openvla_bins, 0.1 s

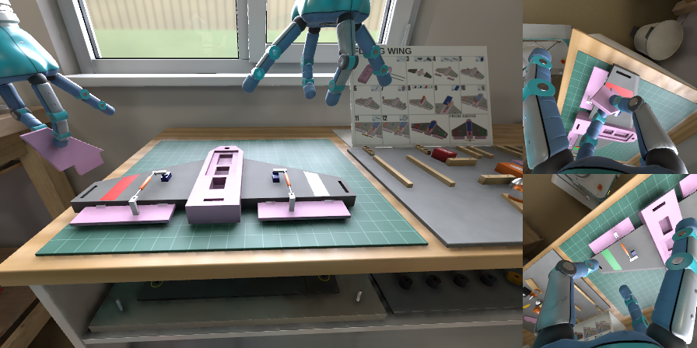R 78 -108 292, 1 89 46, -24 -45 86, 45, tips 0 -29 123, 96 0 108, 0 29 123, -96 0 108. L -283 -49 301, 7 84 54, -95 -11 29, 2, tips 0 8 123, 91 0 112, 0 -7 123, -93 0 111. Base. Head -26 28. Camera 232, 0 -89 -46

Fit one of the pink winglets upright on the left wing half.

128 128 128 128 128 128 91 128 128 128 128 128 128 128 128 128 128 128 128 125 132 132 121 108 120 0 128 128 128 128 128 128 128 128 128 128 128 128 128 128 128 128 128
